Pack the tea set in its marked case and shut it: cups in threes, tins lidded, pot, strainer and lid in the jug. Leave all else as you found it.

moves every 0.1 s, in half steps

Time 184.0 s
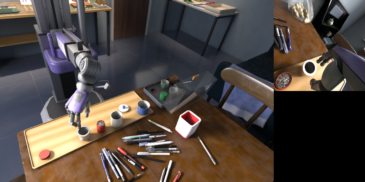C541 R456652360500600501461501408048t515516622i523579623m506579623r492531578l482532570e451607408

R407498416498514501500
R405504415498512501500
R405514415498512501500
R417530427498510501500
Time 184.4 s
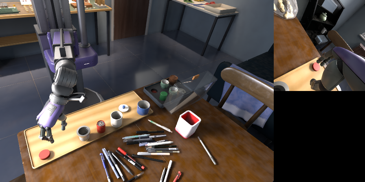C541 R436654342500600501453501412048t515516622i523579623m506579623r492531578l482532570e437608391

R435550441498508501500
R457554463498506501500
R480548483498504501500
R496530496
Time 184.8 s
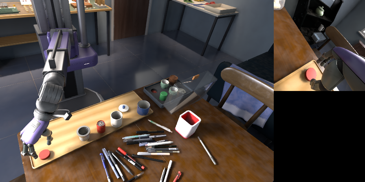C541 R426664333500600501449501414048t515516622i523579623m506579623r492531578l482532570e430617382

R498512501
hold
hold
R500498500
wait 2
R501500502
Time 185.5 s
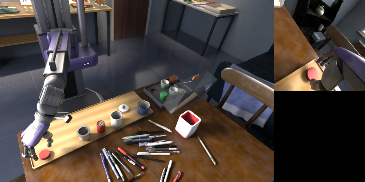C541 R426666333500600500449500414048t515516622i523579623m506579623r492531578l482532570e430618382

hold
R501498502
hold
hold
R498510501
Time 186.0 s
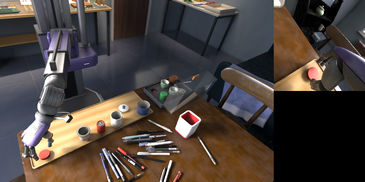C541 R426666333500600500449500414048t515516622i523579623m506579623r492531578l482532570e430618382

R498524501
R499530503
R499526503t500501500i500502500m500499500
R498514501t500505500i500499500m500495500
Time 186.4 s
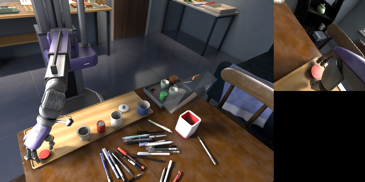C541 R426672333500600500449500414048t515516622i523579623m506579623r492531578l482532570e430623383

Rt500508500i500495500
Rt500509500i500492500m500495500
R499498503t500503500i500493500m500495500
Rt500500499m500499500
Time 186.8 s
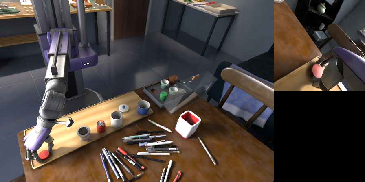C541 R426673333500600500449500414037t515522622i524574623m506574623r492531578l482532570e430624383

Rt500506498i500495499m500497499r500500498l501500499
Rt501514496i499493499m500495498r500499496l502499496
R498496501t502516496i499493499m500494498
R498482501i499492499m500492498r500499496l502499496
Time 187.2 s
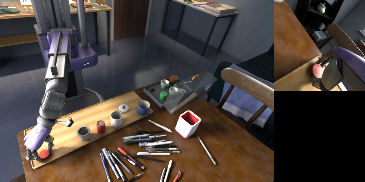C541 R426673333500600500449500414035t515523621i524572623m506573622r492530575l483531567e430624383

R501464502i499491499r500499496l502500496
R511442508500496500500t501514497r500499496l501499496
R521426516500492500500r500499496l501499496
R545426532500488500500t501515496r500499496l500500497
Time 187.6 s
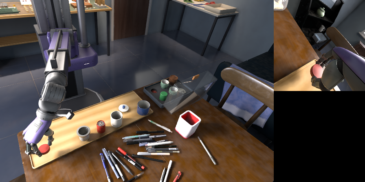C541 R428662334500600500451500413035t515522622i524571623m506572622r492529571l484530562e431614384

R566438548500486500500r500499496l501500497
R583458559500484500500r500499496
R590478565500482500500r500499496l500501498
R596490568502482499500
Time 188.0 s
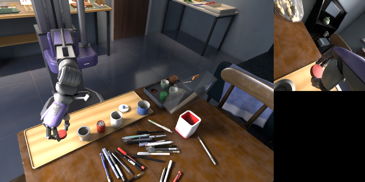C541 R445652346499600500462499408034t515522622i524571623m506572622r492528567l484530558e443607396

R596498568502482499500
R598500568499482498500r500501498l500500499
R594500565499484498500
R583506559502486499500
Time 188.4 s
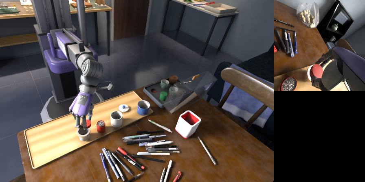C541 R466652361499600499474499404034t515522622i524571623m506572622r492528565l483531557e457607410

R569512549502490499500r500501498
R545520532501494497500
R521524516501496497500
R505516506
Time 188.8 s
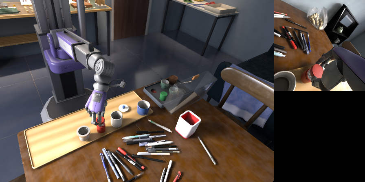C541 R477656368500600500479500402034t515522622i524571623m506572622r492529564l483531556e464610416

hold
hold
hold
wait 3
R496498502
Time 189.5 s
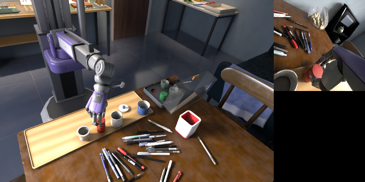C541 R477657368500600500479500402034t515522622i524571623m506572622r492529564l483531556e464611416

hold
hold
hold
R498500501
R500504500
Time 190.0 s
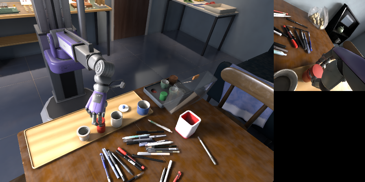C541 R477657368500600500479500402034t515522622i524571623m506572622r492529564l483531556e464611416

R501508502
R499508503
R499508503
R498508501
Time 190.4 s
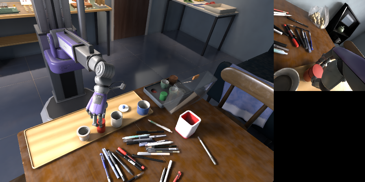C541 R477660369500600500479500402034t515522622i524571623m506572622r492529564l483531556e464613417

R498508501
R498510501
R498510501t499510498i500495499m500496499
R498506501
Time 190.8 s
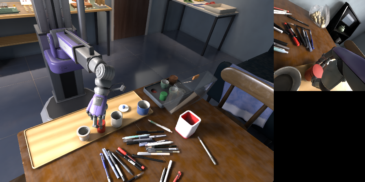C541 R477662369500600500479500402035t515522622i524572623m506573623r492529564l483531556e464615417

Rm500495499
Rt501511498
hold
hold
R498500501t503519494i498490498m500490497l501500502
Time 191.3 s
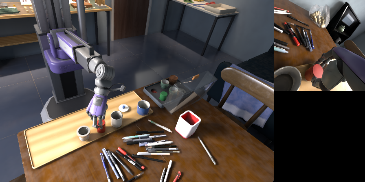C541 R477662369500600500479500402035t514522622i524571623m506573623r492529564l483531556e464615417

R498502501t504530489i498484497m499485495
R498504501t504531489m499484495r499500499
R498508501t504531488i498483496m499484494
R498512501t504535485i497481495m500481493
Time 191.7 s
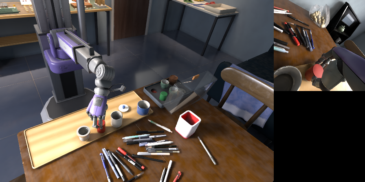C541 R477663369500600500479500402033t515523622i524570623m506572622r492529564l483531557e464616417

R500516500t505538482i497479494m500480492l501500500
R499518498t505542480i497477494m499478492
R497520499
R498522501i497477493
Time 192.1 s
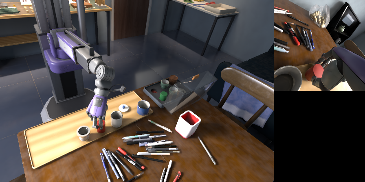C541 R477663369500600499479499402032t515524622i525570623m505571622r492529564l483530557e464617417

Rl500500501
hold
hold
R497500499t505538482i496479494m501480492
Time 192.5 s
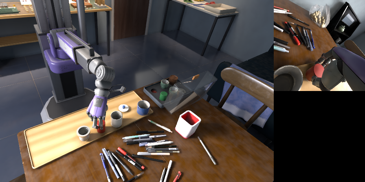C541 R477664369500600499479500402032t515524621i525569623m505571622r492529564l482530557e465617417

R497484499t503532487i497483496m501484495l501501500
R498468501t503528490i497485497m501486496
R498454501t502520494i498490498m500490497r500500498
R498436501t501515496i498492499m500492498l501500500
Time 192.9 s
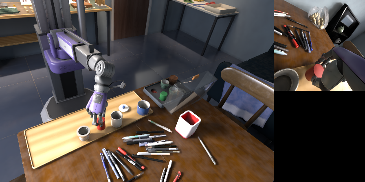C541 R477657369500600500479500402033t515523622i525570623m505572623r492529564l483531556e464612417

R499424503
R507430510500498500500t502516496
R517446521t502517495i498490498m500491497
R539466543500494500500l501500501
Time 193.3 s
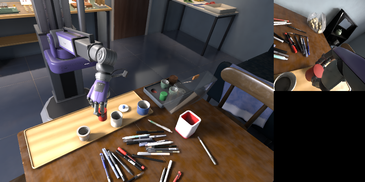C541 R480643372500600500480500402033t515523622i524570623m505572623r492529563l483531556e466600418

R560480568500492500500i499491498
R573490584500488500500t502516496
R578496591500486500500
R584498593500484500500
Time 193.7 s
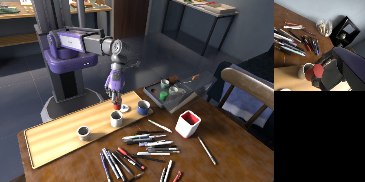C541 R497642390500600499490499401033t516523622i525570623m505572622r492529563l483531556e477598433

R585498594502484499500t501516496i498492499m500492498
R582500593502484499500
R581500592502482499500
R581498592502482499500
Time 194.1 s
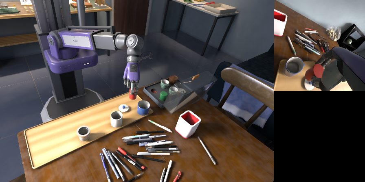C541 R513642408499600500500500400034t516523622i524570623m505572623r492529563l483531556e489598450

R584498593502482499500
R583498591502482499500
R581500592502482499500
R581508592501484497500
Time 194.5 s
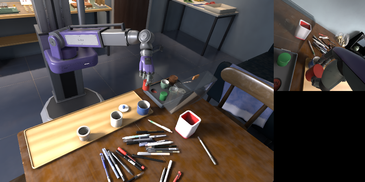C541 R533642430499600500515500401034t516523622i524570623m505572623r492529563l483531556e502598465

R577520587501486497500
R566538575502488499500
R546552553502492499500
R526550530502494499500
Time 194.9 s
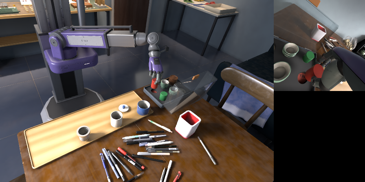C541 R546651445499600500523500403034t516523622i524570623m505572623r492529563l483531556e512605478

R508538512
R501520502499498498500
Rt500511498i500494499m501495499
hold
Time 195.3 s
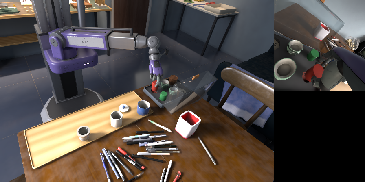C541 R547656445500600500524500403034t515522622i525570623m505572623r492529563l483531556e513610479

Ri500495499
Rt500511497
hold
R498500501
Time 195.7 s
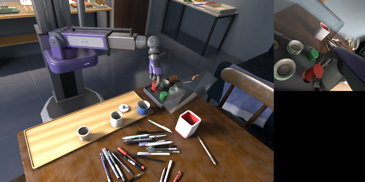C541 R547655445500600500524500403034t515523622i525570623m506573623r492529563l483531556e513610479

R498504501
R499506503
R501508502498500501500t502511497m499493498
R501508502
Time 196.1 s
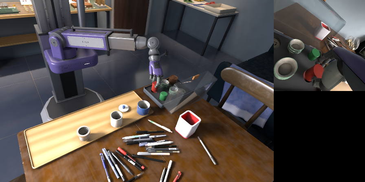C541 R547658446500600499524499403034t515523622i525570623m505573623r492529563l483531556e513611480

R498508501
R498510501
R497510499
R497510499
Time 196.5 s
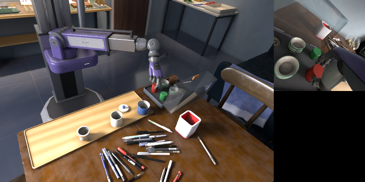C541 R547660446500600499524499403034t516523622i525571623m505572623r492529563l483531556e513613480

R498508501
R498508501
R498508501
R497508499
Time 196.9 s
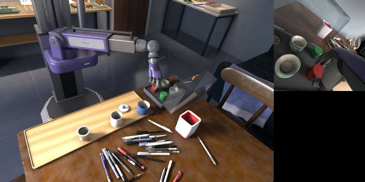C541 R547662446500600499524499403034t516523622i525571623m505572623r492529563l483531556e513615480

R497506499
hold
R498498501t501512497i499494499
Rt501513497
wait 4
Rt500512497l500500501
Rt500505499i499498500m500497499r500500499
Rt500499500i500501500m500501500r501500500l501500500
Rr500500501l501500500
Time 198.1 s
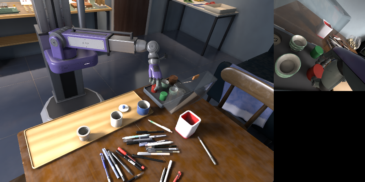C541 R547663446500600499524499403036t516522622i525571623m505573623r492529563l483531556e513616480

Ri500501500m500501500r499500500
Rt500499500i500501500m500501500r499500500
Rt500498500i500502500m500502500
Rt500495500i500504500m500504500
Rt500496500m500503500l500500501
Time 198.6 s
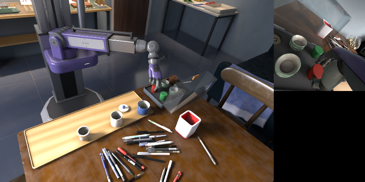C541 R547663446500600499524499403041t516519622i525574623m505576623r492529564l483531556e513616480

Rt500498500i499504500m501502500r500500505l500500505
Rr499501510l500499507
R499486498l500501507
R498468496502498499500i499501500m501501500r500501506l500501505
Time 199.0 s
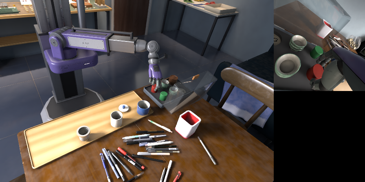C541 R547662446500600499524499403046t516517622i524578623m506578623r491529573l483530562e513615480

R489456483502492499500t499497500i499504500m501504500r500502505l500502507
R478450460502486499500t499493500i500507500m500508500l500501506
R465462430500476500500t500490500i500510500m500510500l500501505
R456476406500466500500t500489500i500511499m500511500
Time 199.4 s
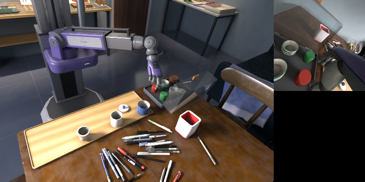C541 R543653437500600500534500406060t515510622i524585623m506585623r491531578l482532569e507608471

R449488392500458500500
R446494386499456498500
R450502393499462498500
R458508409499470498500
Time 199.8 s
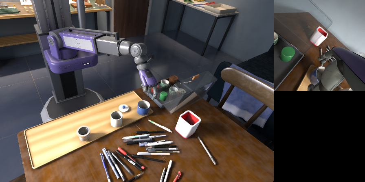C541 R533652414500600501561501421074t515503622i524592622m506592623r491532578l482532570e493607448

R467514434497478499500
R480520463498488501500
R489518483500494500500
hold
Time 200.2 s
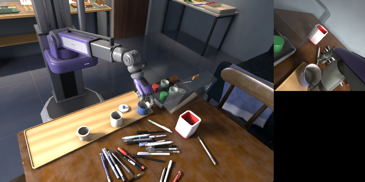C541 R528656404500600500570500428074t515503622i524592622m506592623r491532578l482532570e487610437

hold
hold
R496512502
R496528502
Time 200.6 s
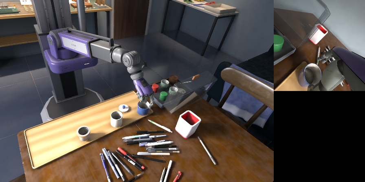C541 R528657404500600500570500428074t515503622i524592622m506592623r491532578l482532570e487611437

R496534502
R498530501t500501500i500498500m500498500
R497516499t500504500i500495501m500495500
R497504499t500508500i500492501
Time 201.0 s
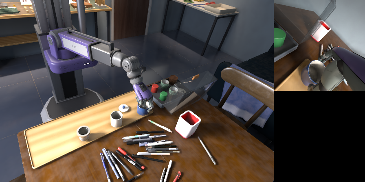C541 R528664404500600500570500428071t515504622i524590623m506590623r491532578l482532570e487617438

Rt500504500i500493500m500495500
R498498501t500501500i500496500m500495500
Rt500497500i500502500m500495500
Rt500504500i500499500m500498499
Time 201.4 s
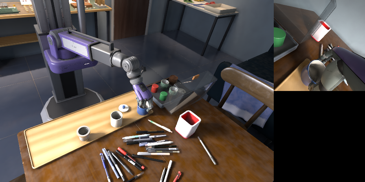C541 R528664404500600500570500428064t515506622i524586623m506585623r491532578l482532570e487617438

Rt501511499i499495500m500497499r500499496l501500497
R498494501t501516499i499492500m500494499l501499496
R498480501t501513499m500492499r500499496
R498460501t500515499i500490500m500489499r500499496l501499496
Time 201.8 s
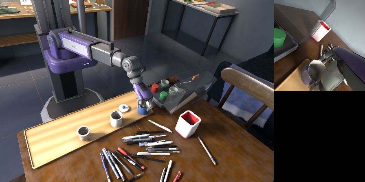C541 R528663404500600500570500428061t515509622i523585623m506585623r491531575l483531566e487615438

R501432502500496500500r500499496l501500496
R506406508500494500500r500499496l501500496
R520392517500492500500t501516498m500491499r500499496l501500496
R534390528500490500500r500499496l501500496
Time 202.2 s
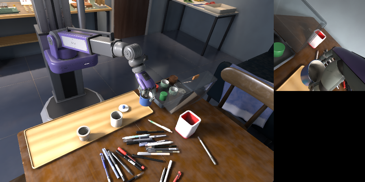C541 R531645406500600500572500431060t515508622i524584623m506584623r492529571l484531561e489600438

R553404543500488500500r500499496
R570424557500488500500i499492500r500499496l500500497
R586454567499488498500r500500496
R594478574499486498500
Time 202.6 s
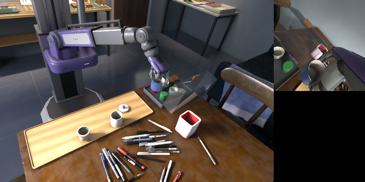C541 R545629417499600500578500437060t515509622i524584623m506584623r492528566l484531557e501587445

R597492579502486499500
R596496577502486499500r500500497
R595498576501486497500
R596500577501486497500
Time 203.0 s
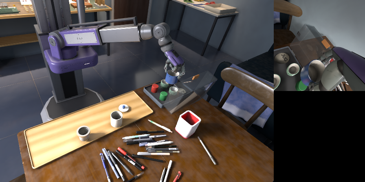C541 R567628434499600500584500446060t515509622i524584623m506584623r492528564l483531556e520585456

R595514576500486500500
R589532572500488500500
R575558561501488497500
R560584549501490497500
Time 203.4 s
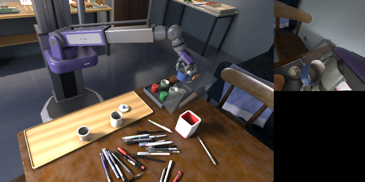C541 R586636449499600500589501454060t515509622i524584623m506584623r492528564l483531556e537591467

R537594529501492497500
R517588516501494497500
R503568505500496500500
R498544501500496500500
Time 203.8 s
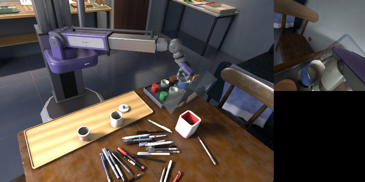C541 R592654454499600500591500458060t515509622i524584623m506584623r492528564l483531556e541607470

R497520499
hold
R498496501
hold
hold
R497496499
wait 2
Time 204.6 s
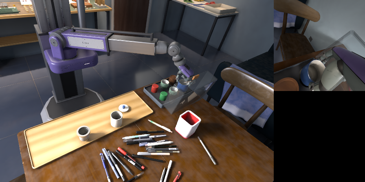C541 R592657454500600500591500460060t515509622i524584623m506584623r492528564l483531556e541610469

R497496499
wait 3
R498498501
R500502500501500502500
R500508500
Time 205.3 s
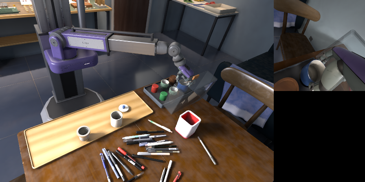C541 R592658454499600500591501460060t515509622i524584623m506584623r492528564l483531556e542610469

R497508499
R497508499
R497508499
R498508501
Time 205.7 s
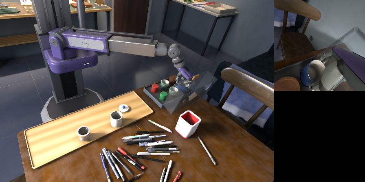C541 R592660454499600500591501460060t515509622i524584623m506584623r492528564l483531556e542613469

R498508501
R498508501
R498508501
R498508501
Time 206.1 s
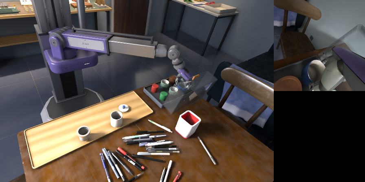C541 R592663454499600500591501460060t515509622i524584623m506584623r492528564l483531556e542615469

R497504499
hold
R498496501
R498496501
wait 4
R497498499t500508499i499496500m500496499r500500499
Rt501500500i500501500m500499500r500500499l500500499
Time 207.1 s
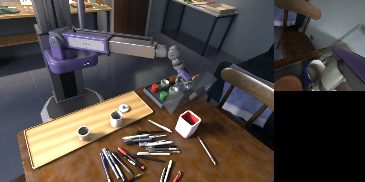C541 R592663454499600500591501460061t515509622i524584623m506584623r492528564l483531556e542615469

Rt500499500m500501500r499500500l500500499
Rt500499500r499500500l500500501
Rt500499500i500501500m500501500r501500500l500500501
Rt500499500m500501500r501500500
Rt500495500i500505500m500505500l500500501
Ri500505500m500505500r499501506l500500506
